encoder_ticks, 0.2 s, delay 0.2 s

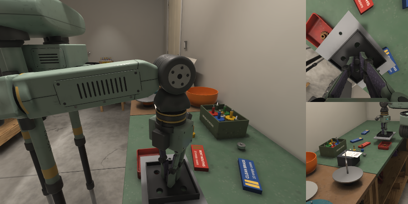R joints 110 101 -78 118 -74 95 -36, 496 -317 85, 0 0 -100, 71 -70 0, 14. Torso joints 616. Base. Camera 431 -610 382, 9 93 -35, 99 -10 -2
3301,3201,1155,3387,1201,3127,1638,14,616,0,0,2048

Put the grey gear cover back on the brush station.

3144,3251,1169,3365,1249,3120,1781,0,616,0,0,2048
